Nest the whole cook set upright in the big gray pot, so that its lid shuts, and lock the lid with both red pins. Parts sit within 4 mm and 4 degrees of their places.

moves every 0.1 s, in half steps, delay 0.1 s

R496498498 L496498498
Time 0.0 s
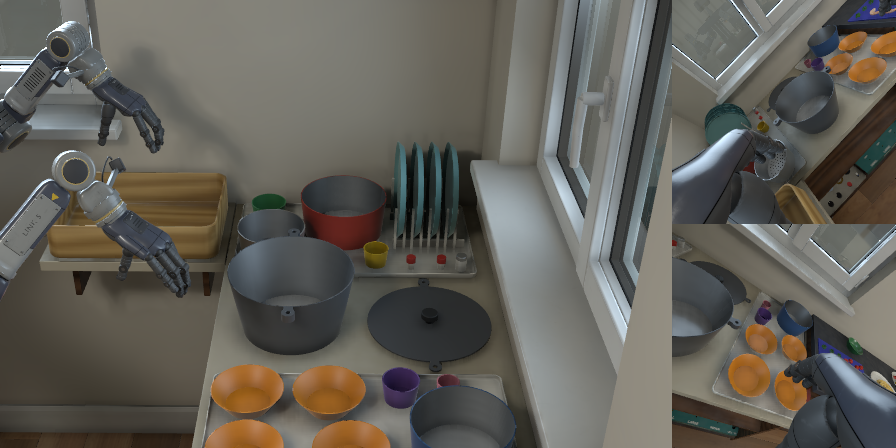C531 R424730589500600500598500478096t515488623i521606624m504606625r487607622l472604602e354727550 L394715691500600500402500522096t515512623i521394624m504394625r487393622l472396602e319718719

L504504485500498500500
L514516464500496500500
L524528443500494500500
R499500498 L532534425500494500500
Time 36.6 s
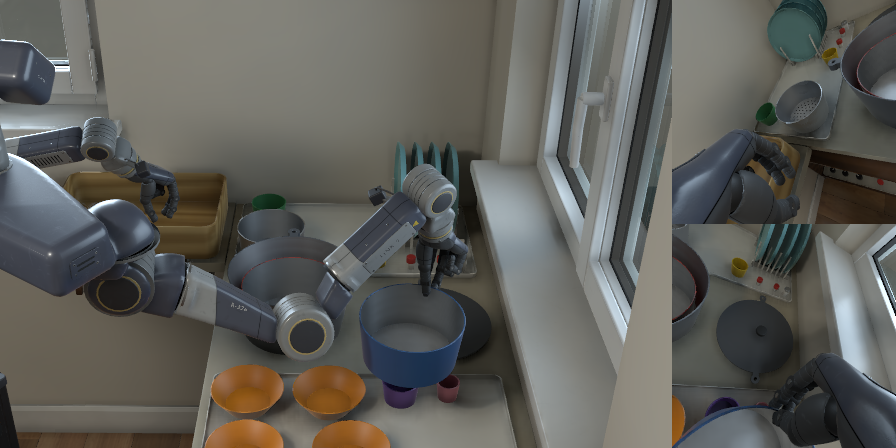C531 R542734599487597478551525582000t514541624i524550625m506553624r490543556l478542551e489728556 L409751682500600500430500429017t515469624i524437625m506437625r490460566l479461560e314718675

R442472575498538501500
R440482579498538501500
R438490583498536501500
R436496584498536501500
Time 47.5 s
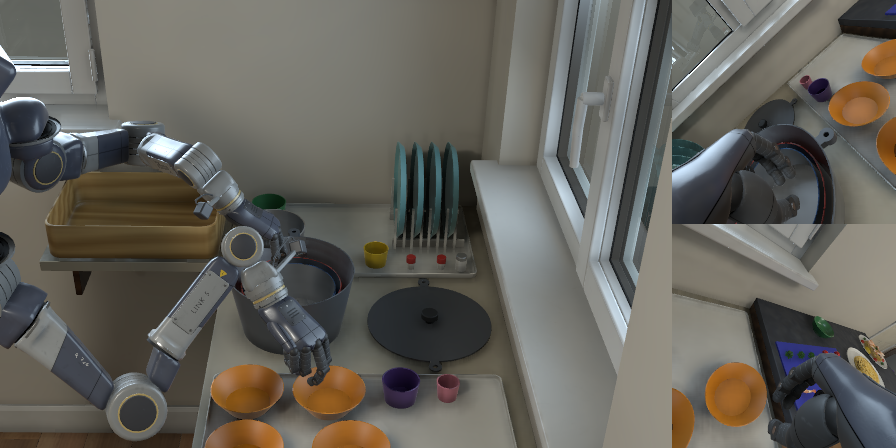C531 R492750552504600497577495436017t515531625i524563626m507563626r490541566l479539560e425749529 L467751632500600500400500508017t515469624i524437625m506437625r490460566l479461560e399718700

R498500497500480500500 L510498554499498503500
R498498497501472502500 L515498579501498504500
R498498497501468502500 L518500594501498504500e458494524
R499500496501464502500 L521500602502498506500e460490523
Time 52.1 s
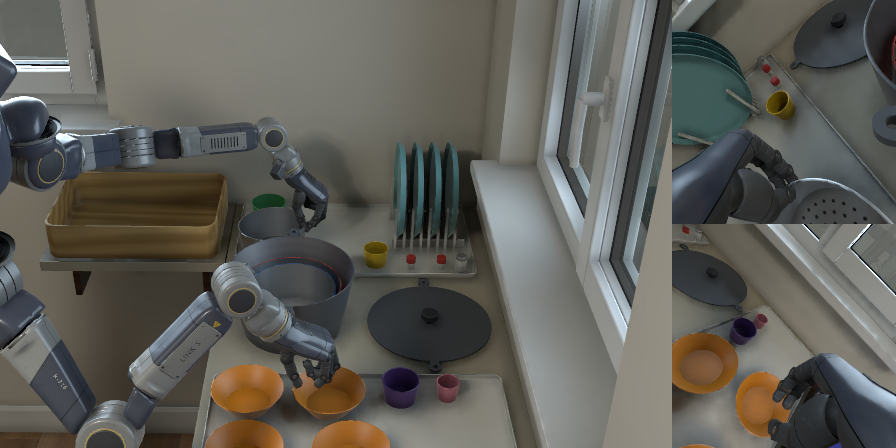C531 R492751550499600500596501526017t515531625i523563626m507563626r490541566l479539560e418752515 L485776717482598500402482500000t514459623i523449625m506448624r490460561l479460555e393722703

L498402497e505446514
L496392498i494525485r500499497l500499498
L498388494
L503396476
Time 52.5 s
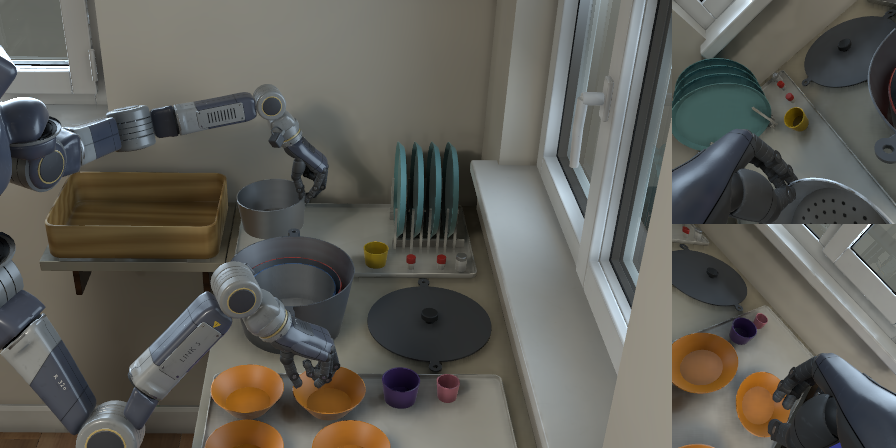C531 R492751549499600500596501526017t515531625i524563626m507563626r490541566l479539560e418753515 L485753716483598500402483500000t514459623i523449625m506448624r490459557l479460553e393710706

L509408453r500499499l500499499
L514436425e523466491
L517466404e524478489
L519488393r499499499l500499499e526492485
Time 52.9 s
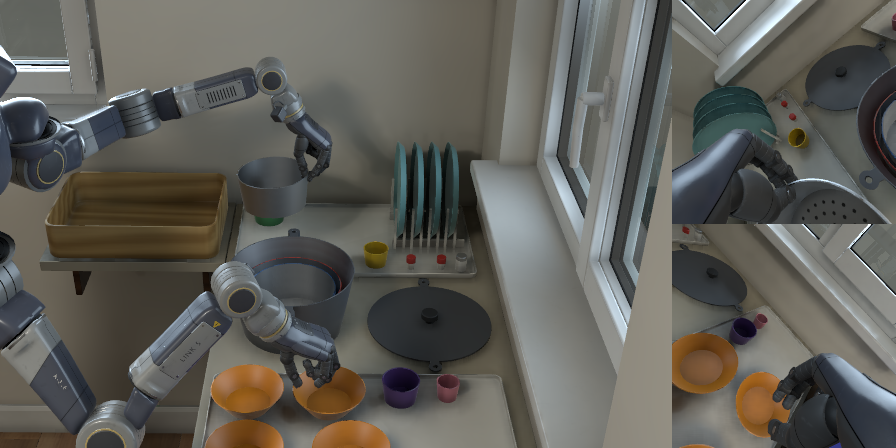C531 R492751549499600500596501526017t515531625i523563626m507563626r490541566l479539560e418753515 L488739705483598500402483500000t514459623i523449625m506448624r490459557l478459552e395704706

L521496392e533494480
L521498392
L521496392
L520498390
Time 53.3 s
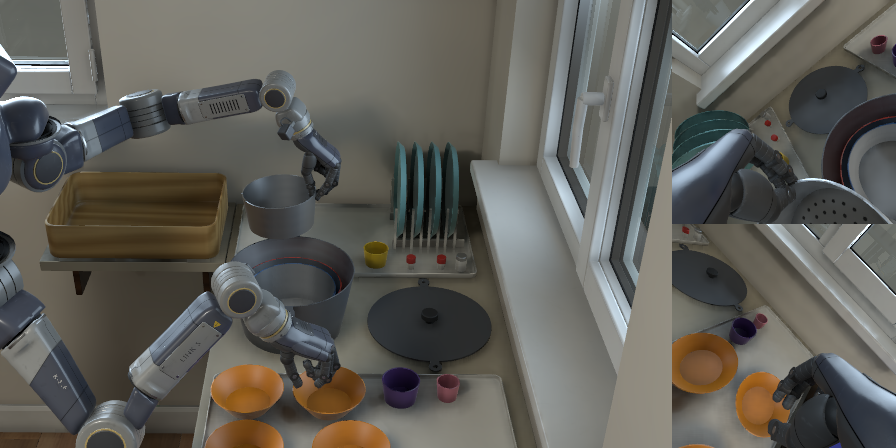C531 R492751549499600500596501526017t515531625i524563626m507563626r490541566l479539560e418752515 L494738678483598500402483500000t514459623i523449625m506448624r490458556l478458551e404702700

L519498393e549490462
L518498398e548486460
L516496409e542492459
L512496429e536498464
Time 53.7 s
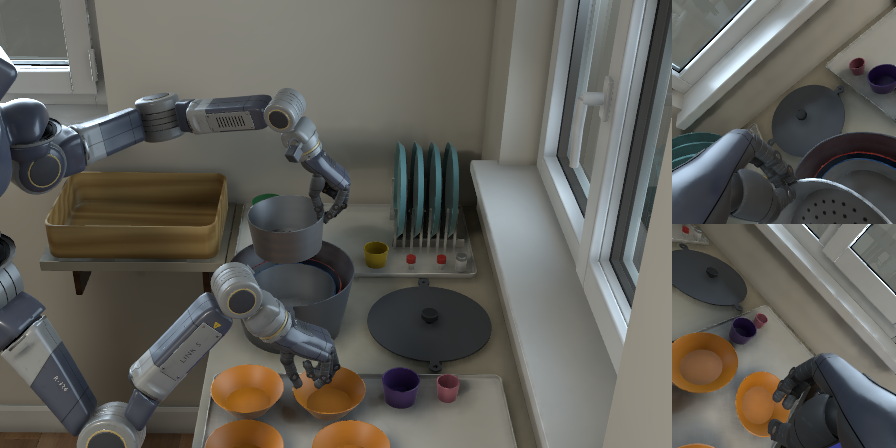C531 R492752549499600500596501526017t515531625i524563626m507563626r490541566l479539560e418753515 L498738656482598501402482500000t514459623i523449625m506448624r490458556l478458551e413700692

L508498448e527492472
L503500472e516500482
Le507498493
Re499498498
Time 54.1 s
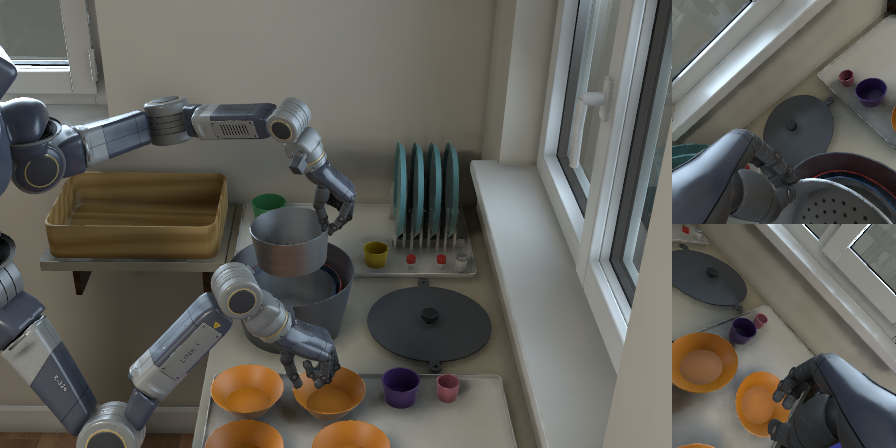C531 R492751549499600500596501526017t515531625i524563626m507563626r490541566l479539560e418753515 L500738649483598500402483500000t514459623i523449625m506448624r490458556l478458551e416700689

hold
hold
hold
hold
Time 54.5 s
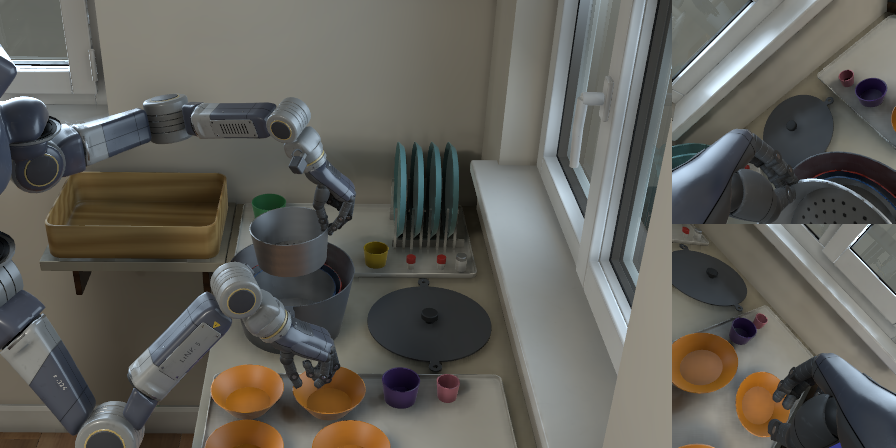C531 R492751549499600500596501526017t515531625i524563626m507563626r490541566l479539560e417752515 L499738649483598500402483500000t514459623i523449625m506448624r490458556l478458551e416699689

L498518497503500501500
L496542493506500498500
L496564493505500497500
L494578499502500496500
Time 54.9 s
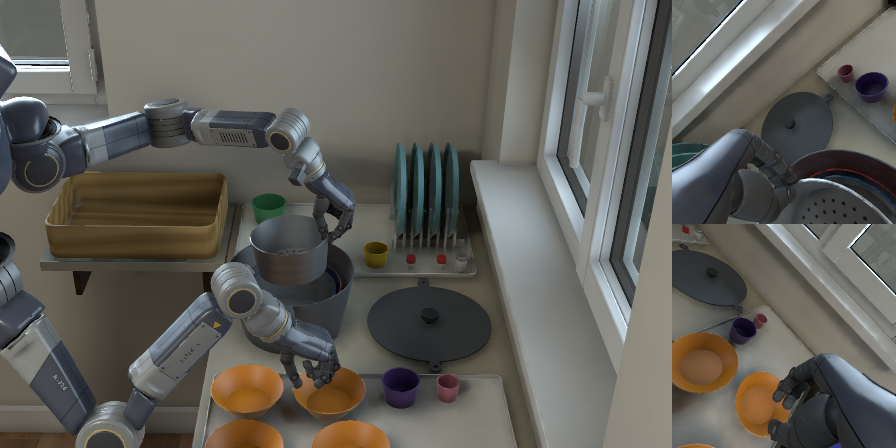C531 R492751549499600500596501526017t515531625i524563626m507563626r490541566l479539560e418752515 L499745648484599503401484500000t514459623i523449625m506448624r490458556l478458551e416701689

L494578499501500494500
L494566499501500494500
L494552499500500493500
L494542499500500493500e487524506
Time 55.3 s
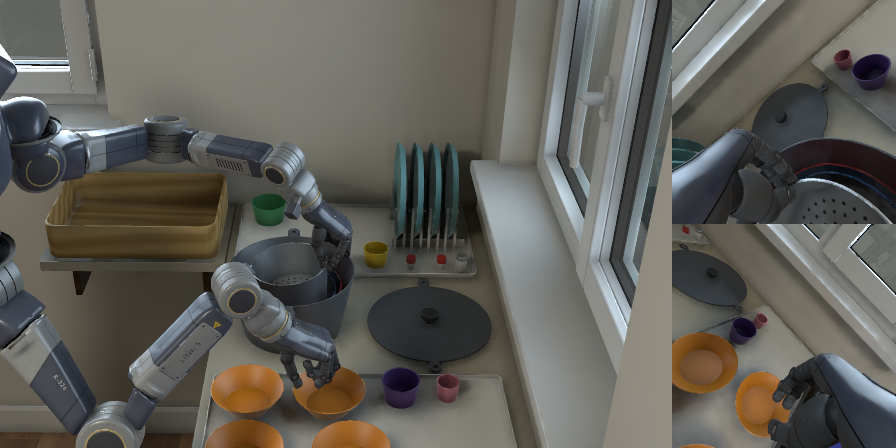C531 R492751549499600500596501526017t515531625i523563626m507563626r490541566l479539560e418752515 L499762649488599504401488499000t514459623i523449625m506448624r490458556l478458551e413713691

L494538499500500490500e486522507
L497536499500500486500e483528507
L497526499500500483500e480526509
R497500499 L497512499500502483500e481520511
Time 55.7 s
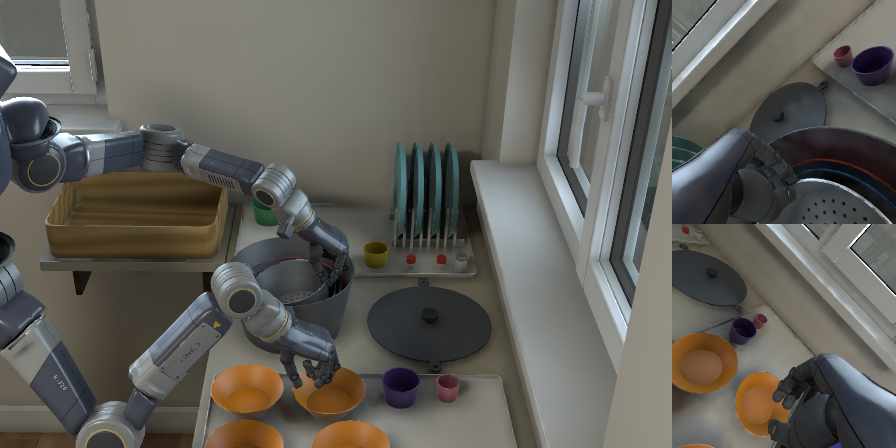C531 R492751549499600500596501526017t515531625i524563626m507563626r490541566l479539560e418752515 L499770648499600504400499500000t514459623i523449625m506448624r490458556l478458551e409718693

L496506501500502483500e481518511
L494506499500500483500
L496504498500500486500
L496504498501500487500
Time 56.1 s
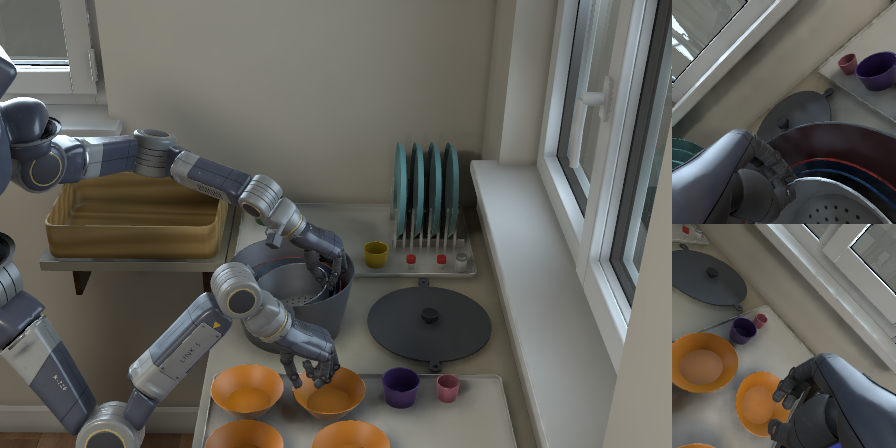C531 R492752549499600500596501526017t515531625i523563626m507563626r490541566l479539560e418753515 L499772648510599504401510500000t514458623i523449625m506448624r490458556l478458551e405721695

hold
L497500499501500497500
L497498499499500498500
L497498499
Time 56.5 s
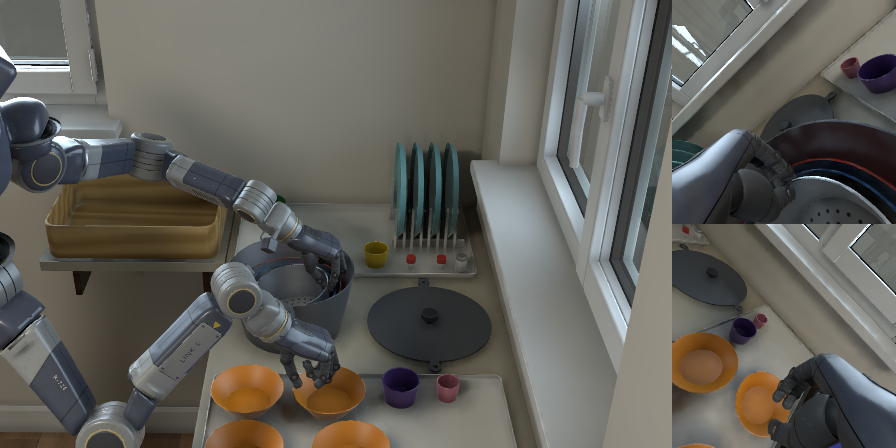C531 R492752549499600500596501526017t515531625i523563626m507563626r490541566l479539560e418753515 L499772648515599504401515500000t514458623i523449625m506448624r490458556l478458551e403724696

Lt506465479i495519490m499517489r500499500
Lt502487495i498507497m500506497
Lt500501500i500499500m500499500r500501500
Lt500502500i500498500m500498500r500501500
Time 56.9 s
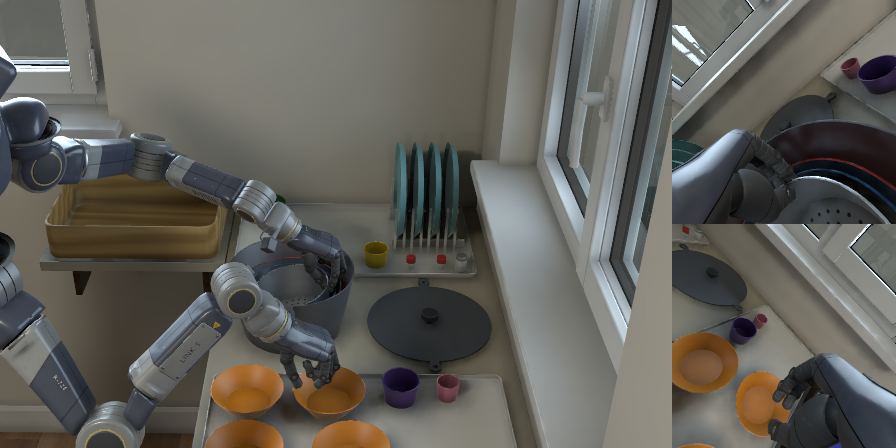C531 R492752549499600500596501526017t515531625i524563626m507563626r490541566l479539560e418753515 L499772648515599504401515500000t514459624i523447626m506446625r490458556l478458551e402724696

Lt500502500i500498500
hold
hold
Li500498500m500499500r500501502l500501501
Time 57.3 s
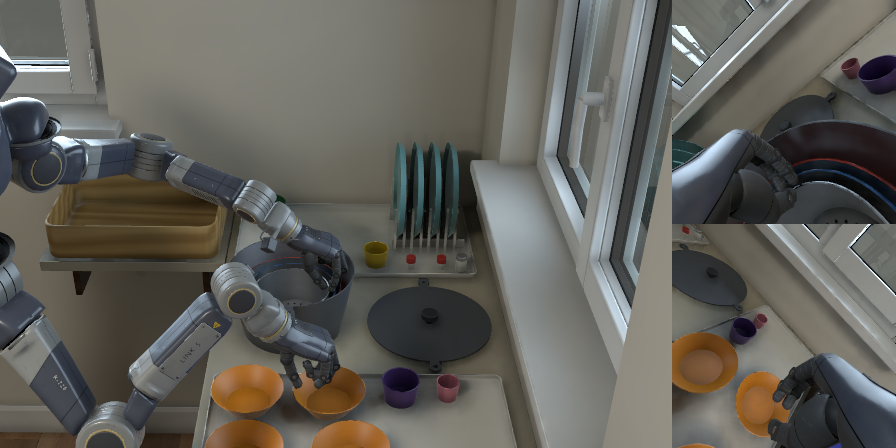C531 R492752549499600500596501526017t515531625i524563626m507563626r490541566l479539560e418753515 L499772648515599504401515500001t514461623i523445626m506445625r490458556l478458551e402724696

Lt500501500r500501504l501503503
Lt501502501l501503504
Lm501499501r500501506l501501505
L497484499l500500504
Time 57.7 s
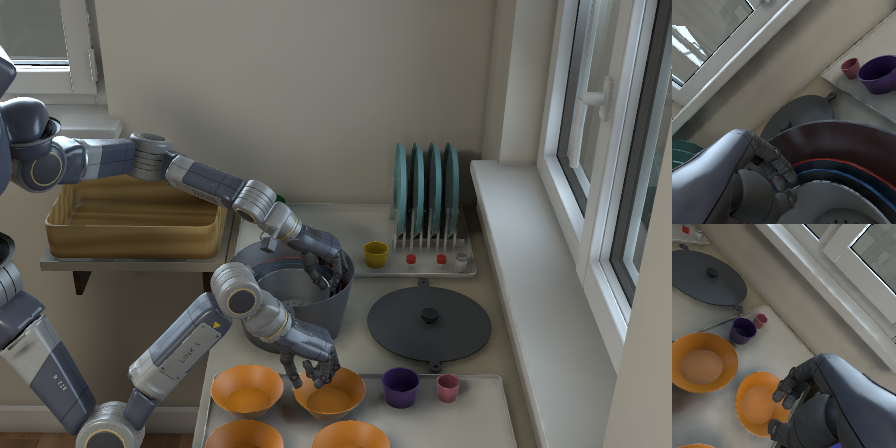C531 R492752549499600500596501526017t515531625i523563626m507563626r490541566l479539560e418753515 L499772648515599504401515500004t515463624i523444626m506444625r490460561l479461555e403724696

L497468499m500499500r500500504l501501503
L494462499r500500502l500500502
L488462501499500503500r500500502l500500502e503474508
L477456501499500506500e499468513
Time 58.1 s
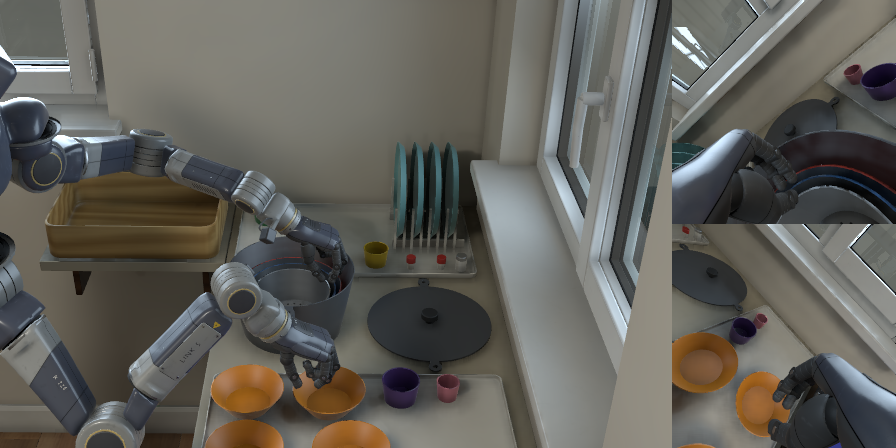C531 R492752549499600500596501526017t515531625i524563626m507563626r490541566l479539560e418752515 L498765648515599503401515500005t515463624i524444626m506443625r490460565l478461559e403720697

L468452502498500508500
L461448503495500511500
L461448503495500511500t500504500i500496500m500496500
L465456502497500509500t500512500i500487500m500488500
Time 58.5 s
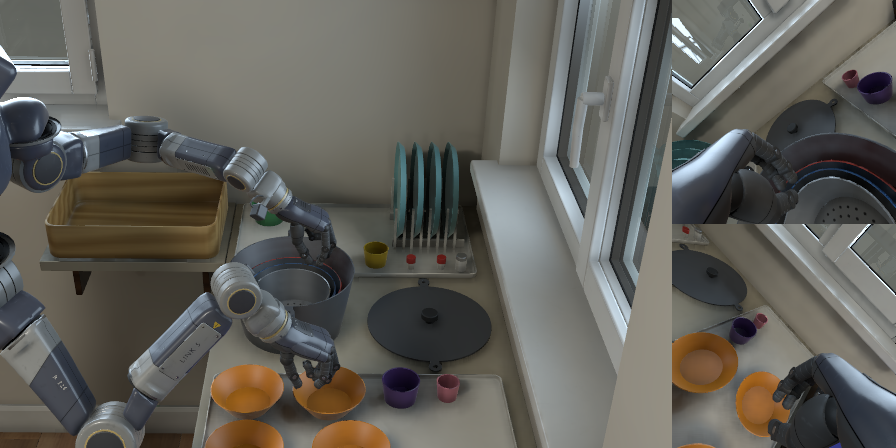C531 R492752549499600500596501526017t515531625i523563626m507563626r490541566l479539560e418753515 L490754649508600501400508500007t515464624i523443626m506442625r490460566l478461559e401714701

L475468502498500508500t500520500i500480500m500480500
L486482500499500506500t500525500i500475500m500476500
Lt500527500i500474500m500474500
Lt500527499i500474499m500474500
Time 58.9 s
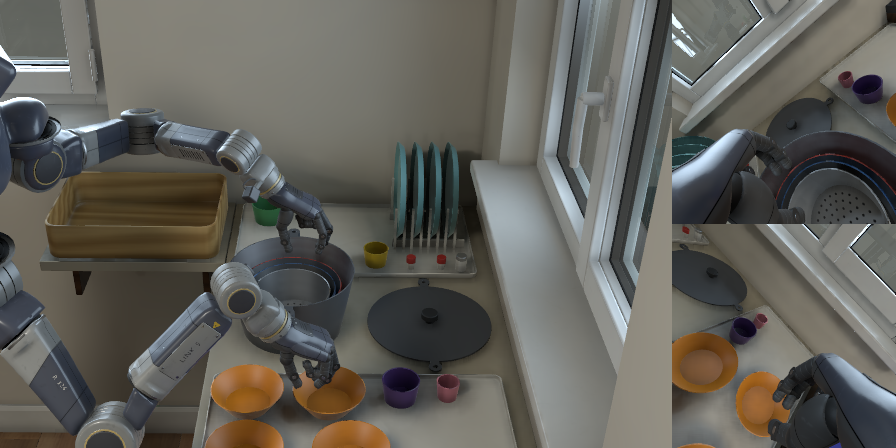C531 R492752549499600500596501526017t515531625i524563626m507563626r490541566l479539560e418753515 L487750649504600500400504500062t515491625i524414626m506415625r490460566l478461559e400712702

Lt500519499i500482499m500481500
hold
hold
L498500501t500501500
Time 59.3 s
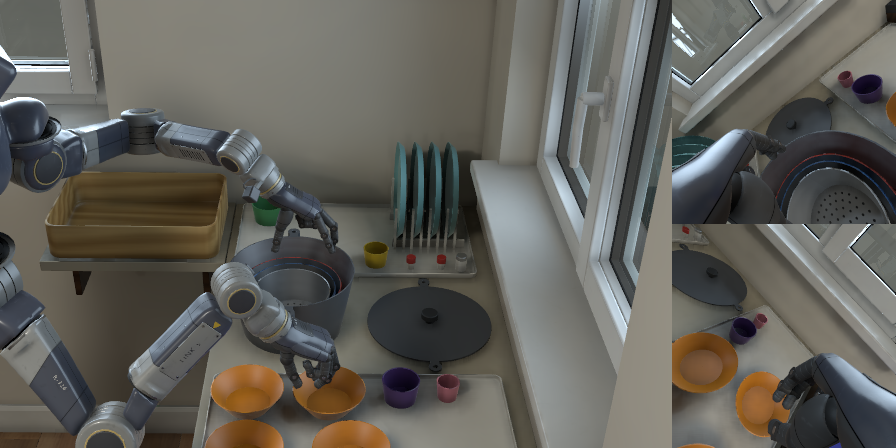C531 R492752549499600500596501526017t515531625i524563626m507563626r490541566l479539560e418753515 L487750649504600500400504500096t515510624i524396625m506396626r490460566l478461559e400712702

hold
hold
hold
hold
Re501490477
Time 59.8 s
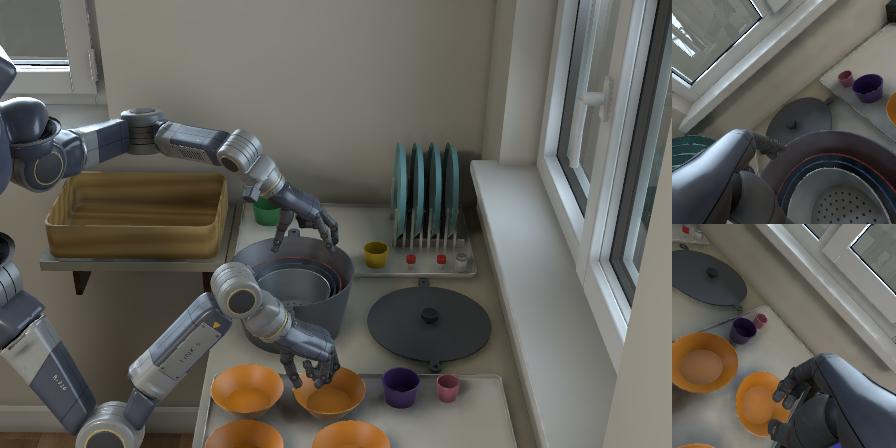C531 R492752549499600500596501526017t515531625i524563626m507563626r490541566l479539560e418753515 L487750650504600500400504500096t515510624i524396625m506396625r490460566l478461559e400712702

Re502478453
Re502470443
R499498498e503464445
Re503460445
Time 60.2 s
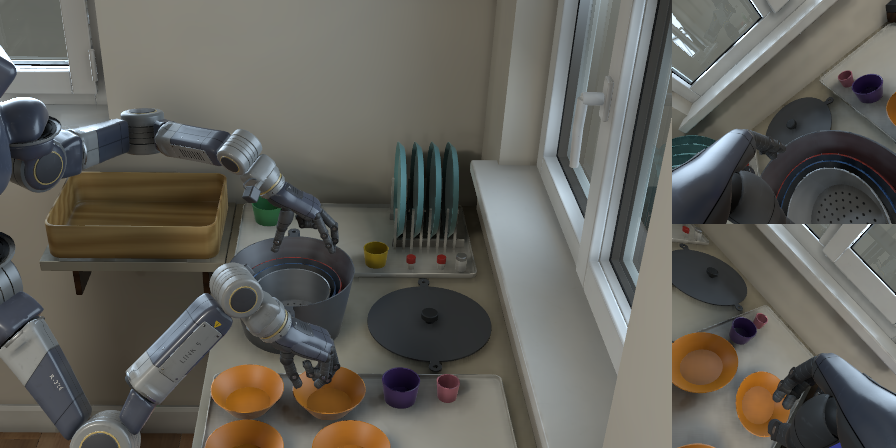C531 R492752549499600500596501526017t515531625i523563626m507563626r490541566l479539560e418749507 L487750649504600500400504500096t515510624i524396625m506396625r490460566l478461559e400712702

Re503456445
Re503452447
Re502448450
Re503444454
